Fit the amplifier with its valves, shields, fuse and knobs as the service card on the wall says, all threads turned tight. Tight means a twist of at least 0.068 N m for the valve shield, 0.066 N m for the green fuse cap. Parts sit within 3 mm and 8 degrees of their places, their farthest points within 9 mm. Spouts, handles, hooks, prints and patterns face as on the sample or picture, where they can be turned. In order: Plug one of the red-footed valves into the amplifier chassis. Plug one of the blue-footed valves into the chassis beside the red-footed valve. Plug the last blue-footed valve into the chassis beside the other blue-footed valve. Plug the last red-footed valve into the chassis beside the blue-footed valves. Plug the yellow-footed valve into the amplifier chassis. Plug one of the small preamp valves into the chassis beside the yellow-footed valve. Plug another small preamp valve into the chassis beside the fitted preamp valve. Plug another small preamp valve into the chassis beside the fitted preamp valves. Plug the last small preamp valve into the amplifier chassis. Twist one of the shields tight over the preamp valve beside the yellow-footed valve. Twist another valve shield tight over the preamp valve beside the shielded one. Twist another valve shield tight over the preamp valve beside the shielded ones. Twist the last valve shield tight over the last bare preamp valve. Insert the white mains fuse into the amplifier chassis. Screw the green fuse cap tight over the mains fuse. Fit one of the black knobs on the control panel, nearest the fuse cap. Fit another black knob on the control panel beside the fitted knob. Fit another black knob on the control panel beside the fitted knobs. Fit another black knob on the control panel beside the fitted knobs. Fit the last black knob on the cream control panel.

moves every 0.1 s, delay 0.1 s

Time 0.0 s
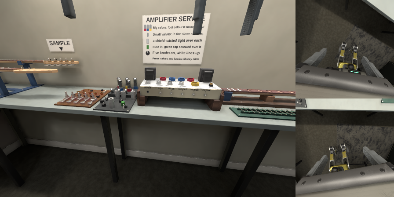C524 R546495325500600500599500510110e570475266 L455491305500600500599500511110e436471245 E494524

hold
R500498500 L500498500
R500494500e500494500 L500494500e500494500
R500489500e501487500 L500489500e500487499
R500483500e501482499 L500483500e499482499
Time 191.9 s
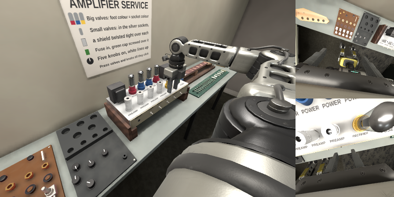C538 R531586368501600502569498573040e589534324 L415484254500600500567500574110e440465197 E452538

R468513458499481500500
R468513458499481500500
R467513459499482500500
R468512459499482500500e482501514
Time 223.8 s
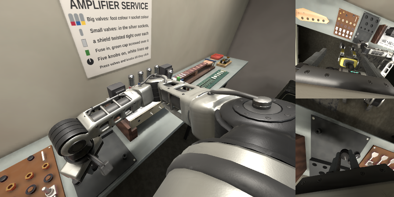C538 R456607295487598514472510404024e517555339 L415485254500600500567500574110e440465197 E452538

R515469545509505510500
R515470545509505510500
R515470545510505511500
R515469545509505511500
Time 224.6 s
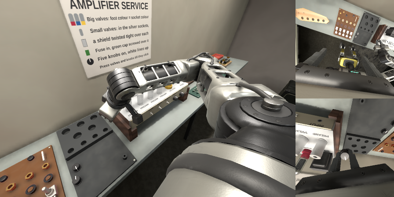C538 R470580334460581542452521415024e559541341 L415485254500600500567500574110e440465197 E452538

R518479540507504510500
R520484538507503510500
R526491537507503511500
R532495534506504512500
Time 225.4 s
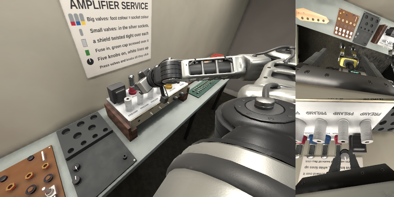C538 R494571364444554562436519425024e597530315 L415485254500600500567500574110e440465197 E452538

R534506506505502510500e523497463
R528510501504502508500e519510468
R524517496504502509500e516521470
R521523490505502510500
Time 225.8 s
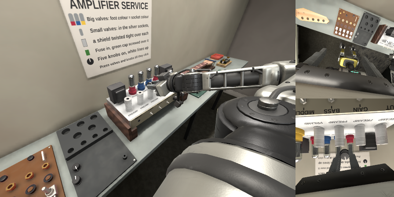C538 R508574366439541567432515429024e606532299 L415485254500600500567500574110e441465197 E452538

R515528481505501510500e511541464
R508529476505501509500e507544462 Le497501499
R503522479503500507500e502537468
R500513485502500505500e500526475
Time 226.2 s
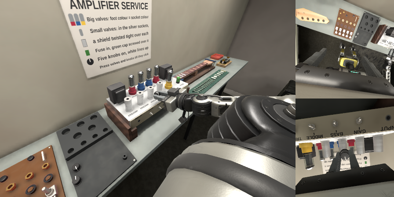C538 R514586358435526572428510431024e610550284 L415485254500600500567500574110e440465197 E452538

R501510489502500503500e498522477
R502512491501501502500e500505493
R502511491501501502500e502478520
R502509491502501503500e499456547
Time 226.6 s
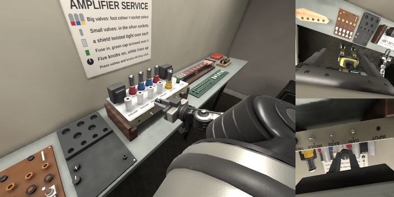C538 R515590353435522573427508432024e610551282 L415485254500600500567500574110e440465197 E452538

R500508488503500505500e488452565
R498512482503499507500e471462579
R499517479504499508500e457483580
R501519478504500509500e449505570
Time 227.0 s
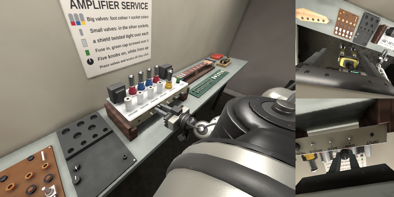C538 R515595347433514573427505432024e599536313 L415485254500600500567500574110e440465197 E452538

R505519481504501509500e452519552
R509518486504501507500
R513513497503501505500
R517506509501501503500
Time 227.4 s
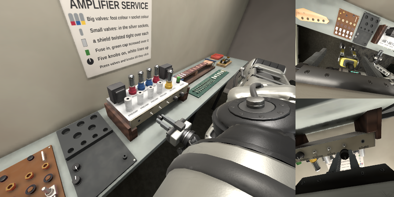C538 R517603339432502573427500432024e583543329 L415485254500600500567500574110e440465197 E452538

R524502522
R532501533e523481483
R536500538e516480486 Le500498498
R536500537e509483491
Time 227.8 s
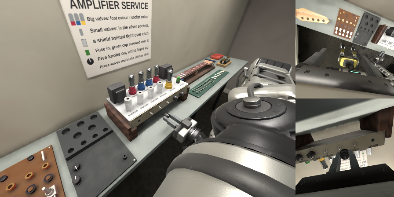C538 R529605350432500574426499432024e590537323 L415485255500600500567500574110e440465196 E452538

R530500530e505489496 Le500500499
R519499521
R508500511
R501499506
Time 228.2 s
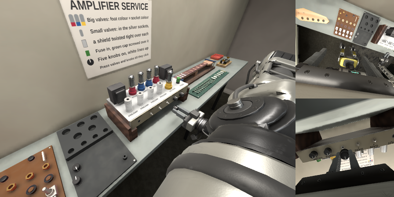C538 R540605361432500574426499432024e592534321 L415485254500600500567500574110e440465196 E452538

hold
R499500501
hold
hold
R494501505
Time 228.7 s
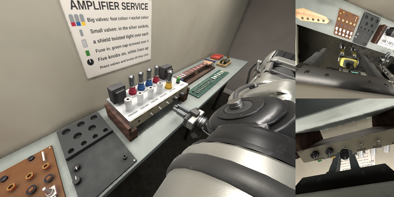C538 R539605362433500574426499433024e592534321 L415485254500600500567500574110e440465196 E452538

R489501510
R487501513
R488500512
R491500509
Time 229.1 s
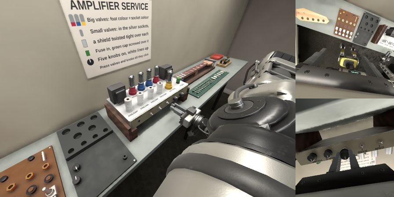C538 R535605366433500574426499433024e591535323 L415485254500600500567500574110e440465196 E452538

R495500505
R498499502
hold
hold
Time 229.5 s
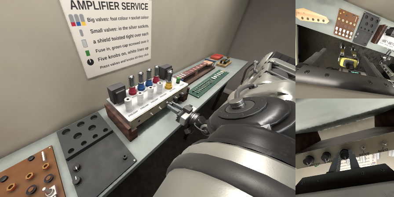C538 R533605368433500574426499433024e591536323 L415485254500600500567500574110e440465196 E452538

R499501499
R499502500
R500502501500499500500
hold
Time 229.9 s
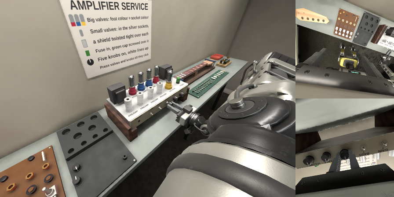C538 R533605368432500574426499432024e590536323 L415485254500600500567500574110e440465196 E452538

R501500502
R499499502
R498499502
R498500501
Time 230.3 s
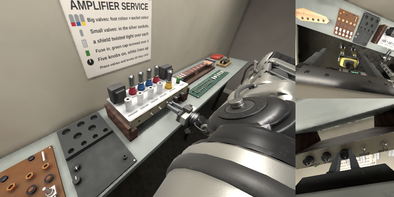C538 R533605369432500573427499432024e590536323 L415485254500600500567500574110e440465196 E452538

hold
hold
R498500502
R495500505
R493500507
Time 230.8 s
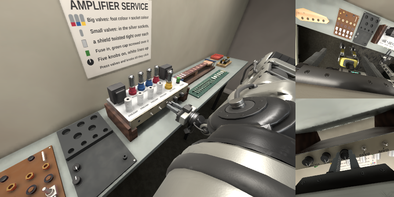C538 R532605370432500573427499432024e590536323 L415485254500600500567500574110e440465196 E452538

R493500508
R490500511
R487500514
R487500514
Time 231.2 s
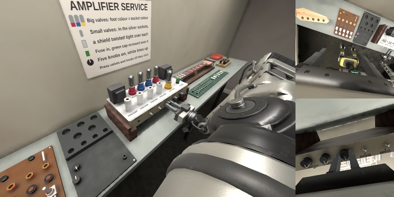C537 R531605371432501573427499432024e589537325 L415485254500600501567500574110e439465197 E452538

R486500514
hold
hold
R491500508
R496500503
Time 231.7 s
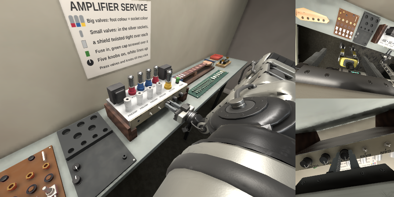C537 R531605371432500574426500432024e589537324 L415485254500600501567500574110e439465197 E452538

R499500501
R500500499
hold
hold
R500500499
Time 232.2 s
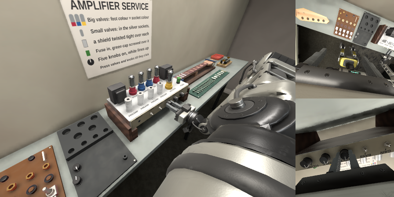C538 R532605370432500574426499432024e590536323 L415485254500600500567500574110e440465196 E452538

hold
R500500499500500500510
hold
hold
hold
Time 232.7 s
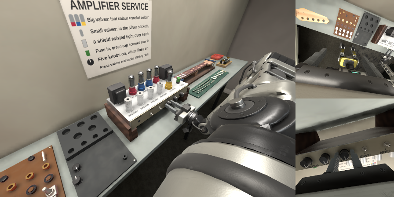C538 R531605370432500574426499432034e590536323 L415485254500600500567500574110e440465196 E452538

hold
R506500493
R512500487
R513497483498500498500
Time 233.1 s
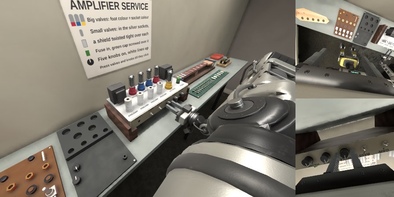C538 R534605367432500574426499432034e591536323 L415485254500600500567500574110e440465196 E452538

R509493483495500496500
R494482490492500495500
R480473497492500494500
R483480499495500496500e513483479
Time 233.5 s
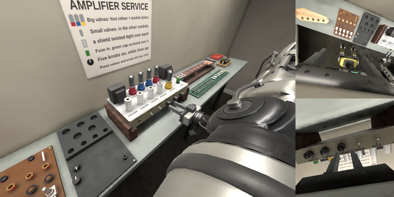C538 R532598363433512573426498433034e597525315 L415485254500600500567500574110e440465196 E452538

R493493499498499498500e508497487
Re506502492
R496496501498500499506
R482482504494501496500
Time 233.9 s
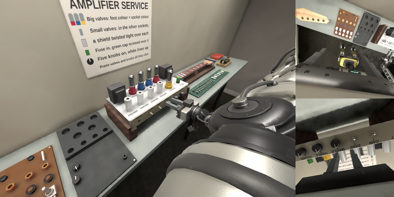C538 R530595363433516573426498432040e599523310 L415485255500600500567500574110e440465196 E452538

R470470505491501493500
R467467504491500493500
R469471503491500493500
R470475503491500493500
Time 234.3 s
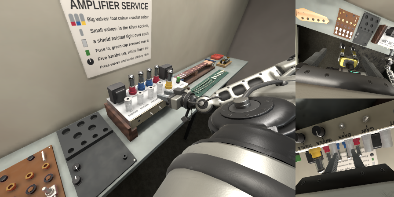C538 R517582365436532570425497434040e601516305 L415485254500600500567500574110e440465197 E452538

R470478503491500494500
R469480503492500494500
R465485499492501494500
R460491494491501494500e477498527
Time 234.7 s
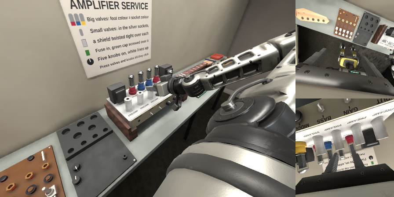C538 R503574366440547565425496434040e593507312 L415485254500600500567500574110e440465197 E452538

R461495490491501494500e482515528
R468497487493500495500e488529525
R473498485494500495500e492543524
R474499484494500495500e490565525
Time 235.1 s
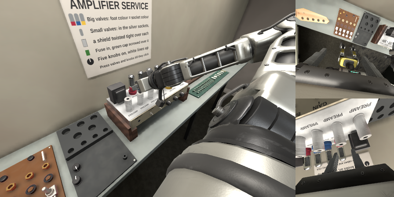C538 R488572360445559560424495436040e587519324 L415485255500600500567500574110e440465197 E452538

R478500483494501496500e484584522
R483501483494501496500e477585515
R483501481495500496500e466567512
R484501481495500496500e462548510
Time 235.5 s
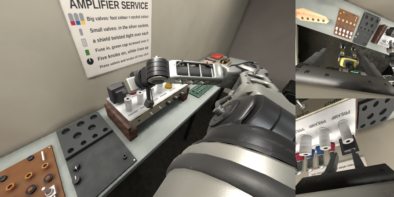C538 R480573352450568554423494437040e577552331 L415485255500600500567500574110e440465196 E452538

R481503476494500495500e454538511
R478509464492501493500
R476514456490501491500
R476520454489501491500e441516506
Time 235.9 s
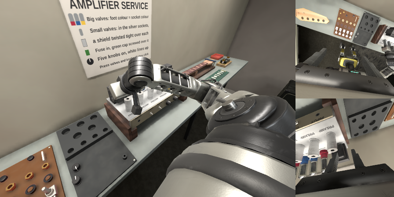C538 R470576338457578546422494438040e553567336 L415485254500600500567500574110e440465197 E452538

R477526456489501491500e451503505
R477530459489502491500e455496504
R476531460489502491500e457494502
R475530459489501491500e458493499
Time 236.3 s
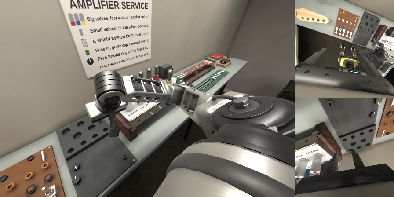C538 R460588320470589533420495441040e532567337 L415485254500600500567500574110e440465197 E452538

R476530459489501491500e458492496
R476530459489501491500e459490495
R476530460489501491500e460491492
R476530461489501491500e461500485
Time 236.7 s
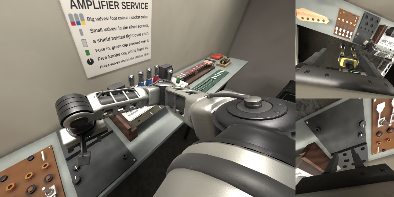C538 R449601302483597519418497443040e514563335 L415485254500600500567500574110e440465197 E452538

R476531461489501491500
R478532463489501491500
R483530470490501492500
R489525481493501495500
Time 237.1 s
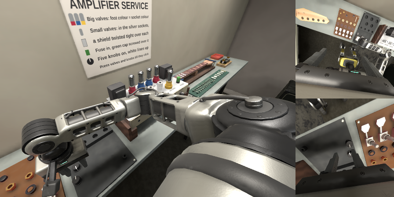C538 R440615287498600503417500445040e500569325 L415485254500600500567500574110e440465197 E452538

R495516491496500497500
R499507497
hold
hold
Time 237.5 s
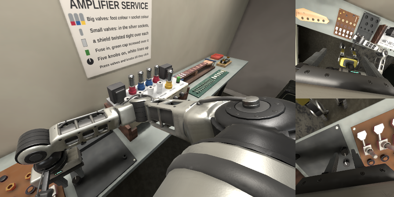C538 R438619284500600500417500445040e499571323 L415485254500600500567500574110e440465197 E452538

R500500501
hold
R500501501
R500507501
R499514501500501500500
R499514501
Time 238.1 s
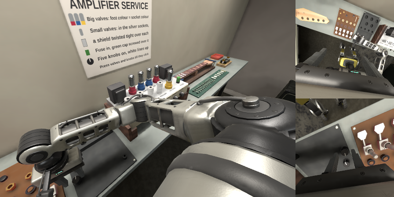C538 R438621284500600500417500445040e499572322 L415485254500600500567500574110e440465197 E452538

R500511500
R500506500
hold
R500500500
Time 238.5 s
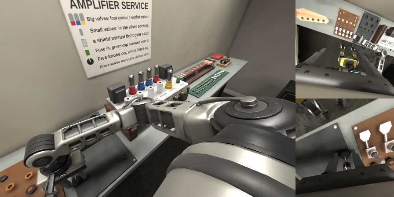C538 R438625285500600500416500445040e500573322 L415485254500600500567500574110e440465197 E452538

R500500500500500501460
hold
hold
hold
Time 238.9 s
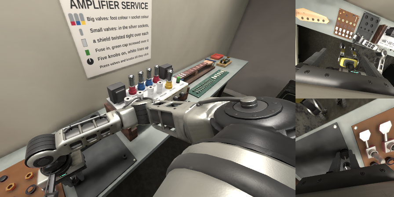C538 R438625285499600500416499445024e500573322 L415485254500600500567500574110e440465197 E452538

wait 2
R500493500
R500487501501500501500
R505483505505499504500
R511483510509499507500
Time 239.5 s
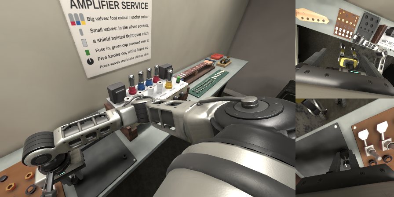C538 R439620286497600503417499445024e501571324 L415485254500600500567500574110e440465197 E452538

R516488514510499509500
R521494517510498509500
R525498520512498510500
R528501523513499511500
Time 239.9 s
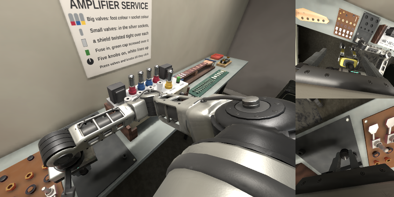C538 R448617293482596519418496442024e511569331 L415485254500600500567500574110e440465197 E452538

R529502524514499512500
R530503524514498511500
R529503523514498511500
R529503524514499511500
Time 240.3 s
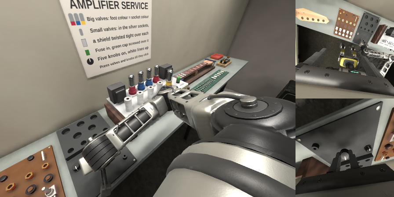C538 R461618303465586538421494439024e528568336 L415485254500600500567500574110e440465197 E452538

R529504525514499511500
R528503525515498512500
R528502524515499512500
R529501522514499511500
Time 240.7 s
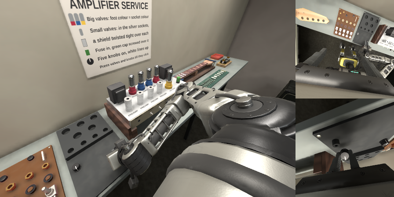C538 R473619314451569554423494437024e547566337 L415485254500600500567500574110e440465197 E452538

R530499519514499511500
R531495516514499511500
R531490513514499511500
R530486512515499511500
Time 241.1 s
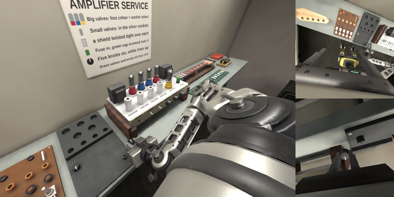C538 R487618321441548565425495435024e564562334 L415485254500600500567500574110e440465197 E452538

R530483513515499511500
R531481514515500511500
R531480515515500511500
R531480516515499511500
